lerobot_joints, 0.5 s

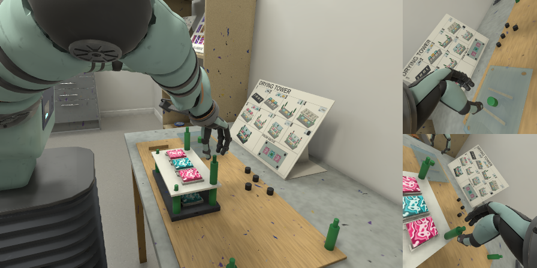R joints 116 83 -114 128 74 -44 73, 474 -207 179, 2 1 -100, 92 39 2, 31, tips 13 18 105, 20 61 106, 5 61 106. L joints 78 63 -70 96 86 -58 44, 593 184 132, 0 0 -100, -89 46 0, 37, tips 13 -15 104, 20 -64 105, 5 -64 105. Torso joints 228. Base. Camera 228 -714 450, 35 86 -37, 93 -37 3
{"right_j1.pos": 115.7, "right_j2.pos": 83.3, "right_j3.pos": -114.3, "right_j4.pos": 128.0, "right_j5.pos": 73.8, "right_j6.pos": -44.3, "right_j7.pos": 73.0, "right_grip.pos": 38, "right_thumb_x.pos": 12.6, "right_thumb_y.pos": 17.5, "right_thumb_z.pos": 104.8, "right_index_x.pos": 20.0, "right_index_y.pos": 61.1, "right_index_z.pos": 105.6, "right_middle_x.pos": 4.9, "right_middle_y.pos": 61.0, "right_middle_z.pos": 105.8, "left_j1.pos": 77.7, "left_j2.pos": 63.0, "left_j3.pos": -69.9, "left_j4.pos": 95.7, "left_j5.pos": 86.2, "left_j6.pos": -58.0, "left_j7.pos": 44.2, "left_grip.pos": 45, "left_thumb_x.pos": 12.7, "left_thumb_y.pos": -14.6, "left_thumb_z.pos": 104.2, "left_index_x.pos": 19.8, "left_index_y.pos": -63.8, "left_index_z.pos": 105.2, "left_middle_x.pos": 5.5, "left_middle_y.pos": -63.9, "left_middle_z.pos": 104.8, "t1.pos": 228.4, "forward.pos": 0.0, "left.pos": 0.0, "turn_left.pos": 0.0}

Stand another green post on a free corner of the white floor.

{"right_j1.pos": 116.0, "right_j2.pos": 99.7, "right_j3.pos": -116.7, "right_j4.pos": 129.9, "right_j5.pos": 82.1, "right_j6.pos": -43.6, "right_j7.pos": 55.7, "right_grip.pos": 39, "right_thumb_x.pos": 12.8, "right_thumb_y.pos": 17.1, "right_thumb_z.pos": 104.8, "right_index_x.pos": 19.7, "right_index_y.pos": 61.3, "right_index_z.pos": 105.6, "right_middle_x.pos": 4.9, "right_middle_y.pos": 61.2, "right_middle_z.pos": 105.8, "left_j1.pos": 77.7, "left_j2.pos": 63.0, "left_j3.pos": -69.9, "left_j4.pos": 95.6, "left_j5.pos": 86.2, "left_j6.pos": -58.0, "left_j7.pos": 44.1, "left_grip.pos": 45, "left_thumb_x.pos": 12.8, "left_thumb_y.pos": -14.3, "left_thumb_z.pos": 104.2, "left_index_x.pos": 19.8, "left_index_y.pos": -63.3, "left_index_z.pos": 105.3, "left_middle_x.pos": 5.4, "left_middle_y.pos": -64.1, "left_middle_z.pos": 104.9, "t1.pos": 228.4, "forward.pos": 0.1, "left.pos": 0.0, "turn_left.pos": 0.0}
